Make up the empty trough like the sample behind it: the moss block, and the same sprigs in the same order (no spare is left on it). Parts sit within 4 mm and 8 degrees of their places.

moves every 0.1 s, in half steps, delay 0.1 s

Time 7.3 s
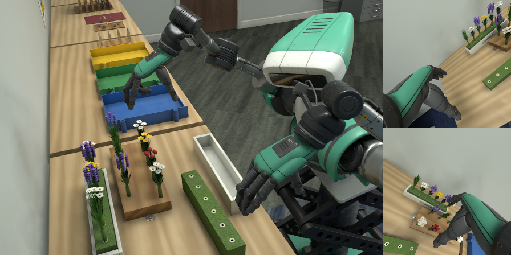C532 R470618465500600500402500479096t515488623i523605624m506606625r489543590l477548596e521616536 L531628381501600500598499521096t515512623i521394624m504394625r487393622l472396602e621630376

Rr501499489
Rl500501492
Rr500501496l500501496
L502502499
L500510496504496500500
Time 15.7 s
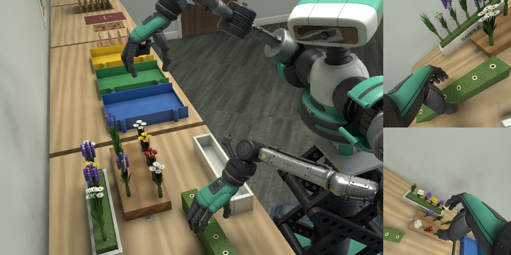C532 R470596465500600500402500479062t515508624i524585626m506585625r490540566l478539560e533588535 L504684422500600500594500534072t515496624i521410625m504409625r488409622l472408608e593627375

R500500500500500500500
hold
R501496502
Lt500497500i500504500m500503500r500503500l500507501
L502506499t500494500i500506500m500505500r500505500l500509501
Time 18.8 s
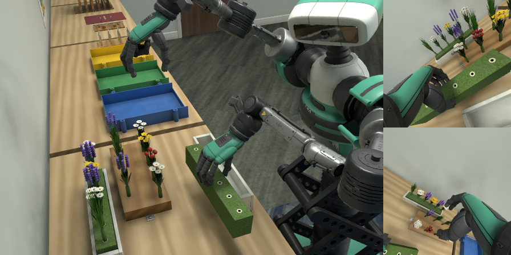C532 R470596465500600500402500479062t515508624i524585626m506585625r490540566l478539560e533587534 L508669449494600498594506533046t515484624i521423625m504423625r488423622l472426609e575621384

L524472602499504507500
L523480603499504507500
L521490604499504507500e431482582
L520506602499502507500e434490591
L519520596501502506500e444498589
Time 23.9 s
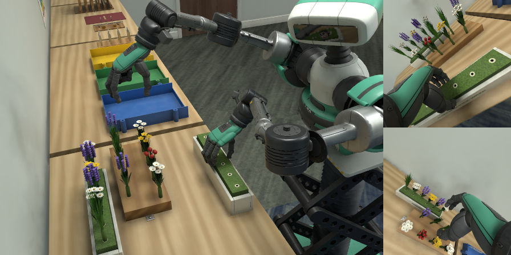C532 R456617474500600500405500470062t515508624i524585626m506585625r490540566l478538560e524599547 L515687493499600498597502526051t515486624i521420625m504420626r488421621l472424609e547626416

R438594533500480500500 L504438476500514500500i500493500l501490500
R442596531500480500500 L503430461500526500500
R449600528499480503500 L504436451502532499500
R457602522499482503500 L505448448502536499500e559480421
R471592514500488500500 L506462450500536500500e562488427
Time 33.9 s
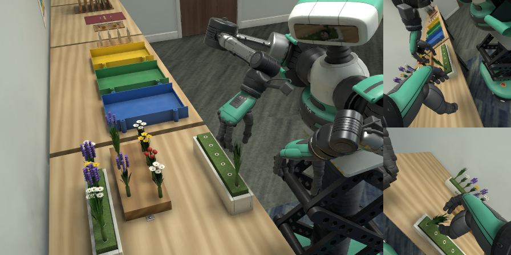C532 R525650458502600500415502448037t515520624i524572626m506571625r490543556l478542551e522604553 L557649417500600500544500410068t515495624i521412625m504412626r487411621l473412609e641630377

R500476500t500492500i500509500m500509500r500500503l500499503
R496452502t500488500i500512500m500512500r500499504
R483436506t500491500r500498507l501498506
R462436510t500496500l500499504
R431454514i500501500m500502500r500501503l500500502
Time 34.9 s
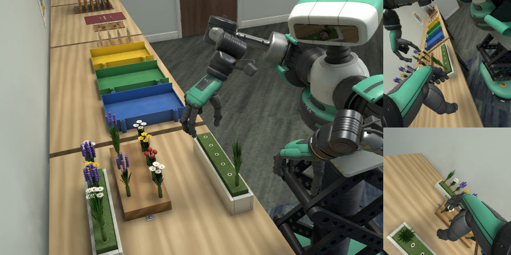C532 R501639462503600500415502448062t515508624i524585626m506585625r490541565l478539558e522605559 L557649417500600500544500410068t515495624i521412625m504412626r487411621l473412609e641630377

R398556498
R403564495499500503500
R412578495500500504500
R426586495
R453584495
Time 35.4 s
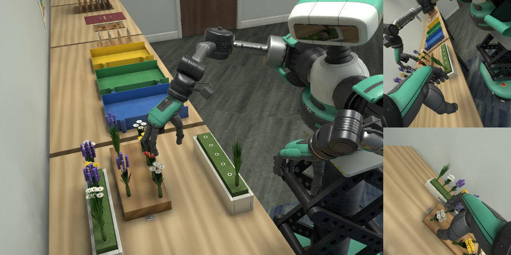C532 R477652462502600500415501448062t515508624i524585626m506585625r490540566l479539559e519614556 L557649416499600500544500410068t515495624i521412625m504412626r487411621l473412609e641630377

R476572496
R492548497
R499524498
R502508499
R502504499
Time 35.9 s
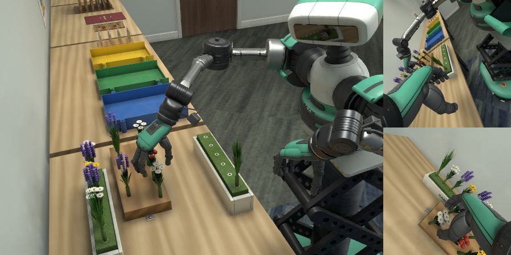C532 R468669461500600500415500448062t515508624i524585626m506585625r490540566l479539559e518622554 L557649416500600500544500410068t515495624i521412625m504412626r487411621l473412609e641630377

hold
hold
hold
R505502502t500505500i500496500m500495500
R508504503
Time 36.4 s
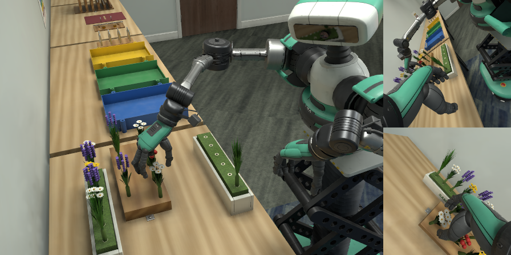C532 R468670461500600500415500448062t515508624i524585626m506585625r490540566l479539559e518622554 L557649416500600500544500410068t515495624i521412625m504412626r487411621l473412609e641630377

Ri500496500m500495500
Rt500504500i500495500m500495500
Rt500504500i500495500m500495500
Rt500504500i500495500m500495500
Rt500504500i500495500m500495500
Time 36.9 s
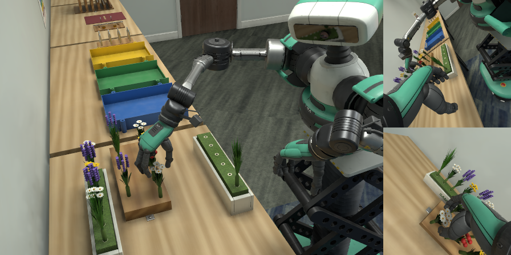C532 R469671461500600500415500448047t515515625i524578626m506576625r490540566l479539559e518622555 L557649416500600500544500410068t515495624i521412625m504412626r487411621l473412609e641630377

Rt500504500i500495500m500495500
Rt500499500i500494500m500501500
Rt500503500i500498500m500499500
Rt500508499i500498499m500497499r500500499l500500499
R500496500t501515498i499496499m500494499r500500497l500500497
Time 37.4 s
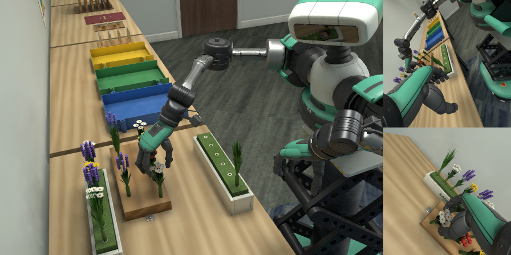C532 R469670461500600500415500448043t515516625i524573626m506574625r490540566l479539559e518622555 L557649416500600500544500410068t515495624i521412625m504412626r487411621l473412609e641630377

R501480502i499494498m500494498
R503460501t501512498i499493499m500493498r500500497
R507442501r500500497l501501498
R517434503m500494499l501501498
R539430507r500500497l500501498
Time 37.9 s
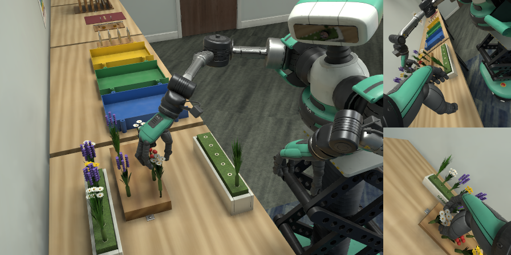C532 R470662461500600500415500448038t516519624i524572625m506572625r490540561l479540555e518619555 L557649416500600500544500410068t515495624i521412625m504412626r487411621l473412609e641630377

R564432515
R582440521r500501497l500500498
R591450526t500512498i500494499l500501498
R596460530e513468543
R598470531t500513498i499493499m500493499r499501498l500501498
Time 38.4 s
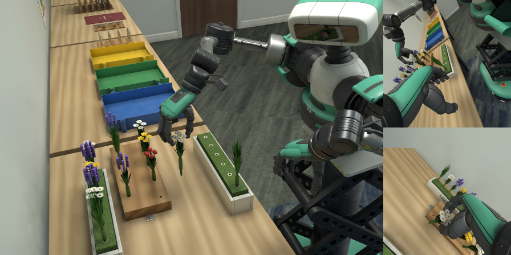C532 R488647466500600500415500448036t515520624i524571625m506571625r490541558l479541552e520611562 L557649417500600500544500410068t515495624i521412625m504412626r487411621l473412609e641630377

R602482529m500493498
R603492527
R601510519t501512498r500502499
R595526510
R572538502500500500500
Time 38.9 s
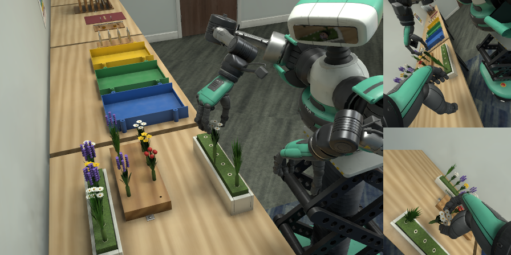C532 R513645472500600500415500448035t515521624i523571625m507570625r490542556l478542551e523606569 L557649417499600500544500410068t515495624i521412625m504412626r487411621l473412609e641630377

R546542497
R521532496
R506520499
R500508500
R500504500
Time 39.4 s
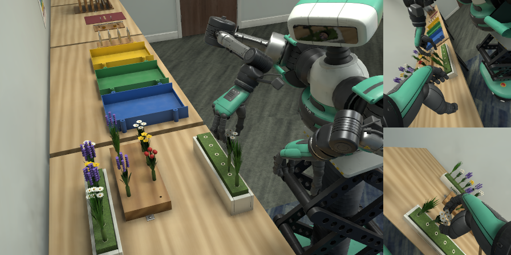C532 R522653472500600500415500448035t515521624i523570625m507570625r490543556l478542551e522607568 L557649416500600500544500410068t515495624i521412625m504412626r487411621l473412609e641630377

hold
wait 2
R503502501
R507504501
R504510500
R502516499
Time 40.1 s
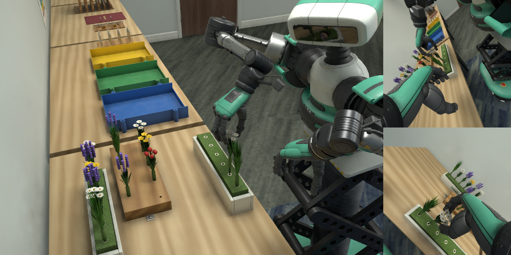C532 R523653472500600500415500448034t515521624i523570625m507570625r490543556l478542551e522608568 L557649417500600500544500410068t515495624i521412625m504412626r487411621l473412609e641630377

R498520501
R498524501501500497500
R497522499t502512498m499495499
R496520497503500496500
R496516497
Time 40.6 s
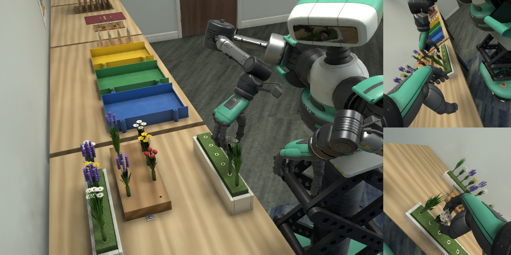C532 R522659472501600500415501448034t515521624i523570625m506570625r490543556l478542551e521610568 L557649417500600500544500410068t515495624i521412625m504412626r487411621l473412609e641630377

R497512499
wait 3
Rt500506499i500497499m500497499
R500502500t499500500i500499500m500499500
Rt500499500i500501500m500501500
Rt500499500i500502500m500502500
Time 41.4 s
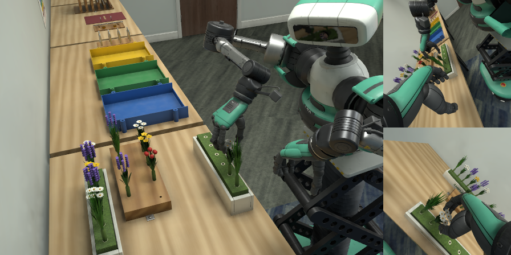C532 R522661471502600501415502448036t515520624i523571625m506570625r490543556l478542551e521611567 L557649416500600500544500410068t515495624i521412625m504412626r487411621l473412609e641630377

Rt500499500i500503500m500503500
R500496500t500498500i500503500m500503500
R500480500t500492500i500509500m500509500r500498504l500499503
R496458502t500489500i500511500m500512500r500499503
R485438501t500492500r500498507l501498506
R467426501r500500504l500499504
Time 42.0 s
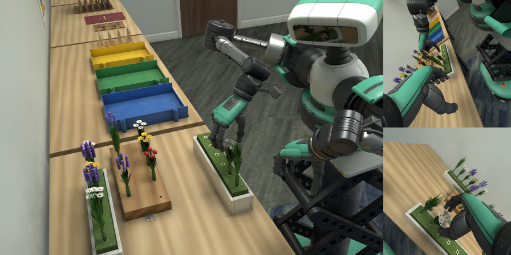C532 R521657471502600501415502448054t515512625i524581626m506580625r490542558l478541553e521610567 L557649416500600500544500410068t515495624i521412625m504412626r487411621l473412609e641630377

R438434502r500500503l500500503
R416450502r500500502l500500502
R401468498r500500502
R395480497r500500502e498502496
R393490496r500500502l501500501
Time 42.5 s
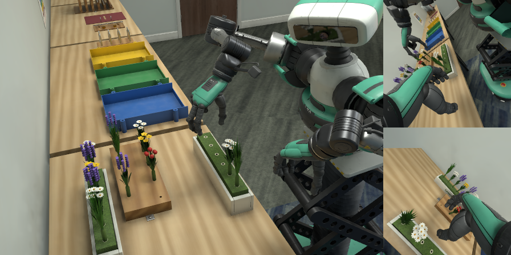C532 R507644472502600501415502448062t515508624i524585625m506585625r490541563l478540558e522607568 L557649417499600500544500410068t515495624i521412625m504412626r487411621l473412609e641630377

R392494494
R394500493r500499501
R394502489l500499501
R393506487497500504500
R394510484
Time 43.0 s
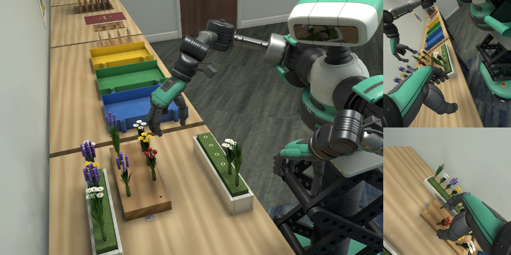C532 R477642470502600501415503448062t515508625i524585625m506585625r490540566l479539559e521609562 L557649417500600500544500410068t515495624i521412625m504412626r487411621l473412609e641630377

R396518481
R402526478
R411548480
R425564484
R453570490
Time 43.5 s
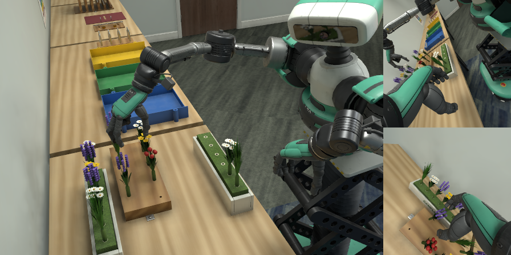C532 R451647466501600501415502448062t515508625i524585625m506585625r490540566l479539560e520614546 L557649416499600500544500410068t515495624i521412625m504412626r487411621l473412609e641630377

R478562496
R493542499
R498524501499500503500
R499510498
R502506499
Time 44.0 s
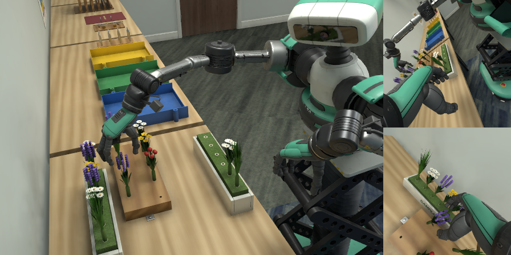C532 R444660464500600500415500448062t515508625i524585625m506585625r490540566l479539560e519620542 L557649417500600500544500410068t515495624i521412625m504412626r487411621l473412609e641630377

hold
hold
hold
R499502498t500503500i500498500m500497500
R497504499t500505500i500495500m500495500
hold
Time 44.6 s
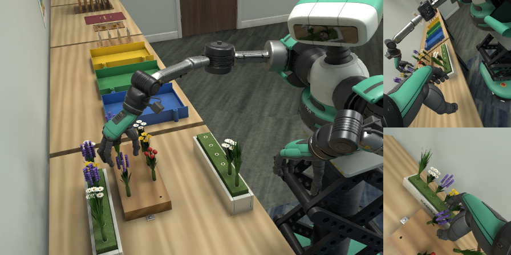C532 R444661464500600500415500448061t515508625i523585625m506585625r490540566l479539560e519621542 L557649417500600500544500410068t515495624i521412625m504412626r487411621l473412609e641630377

Rt500504500i500495500m500495500
R500500500t500504500i500495500m500495500
Rt500504500i500495500m501495500
Rt500504500i500495500m501495500
Rt500504500i500495500m500495500
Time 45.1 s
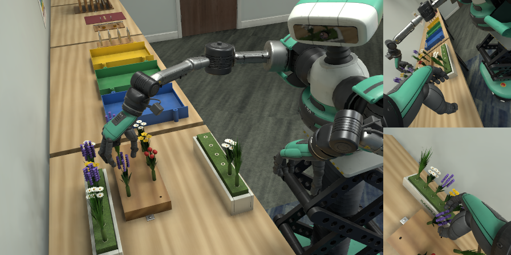C532 R444662464500600500415500448046t515515625i523577626m506576625r490540566l479539560e519621542 L557649417500600500544500410068t515495624i521412625m504412626r487411621l473412609e641630377

Rt499499500i500495500m500495500
Rt500504499i500499499m500499499
Rt500510499i500498499m500498499r500500498l500501498
R501496502t501516498i500496499m500497499r500500497l501500497
R501480502t501513498m500495499r500500497l501501497
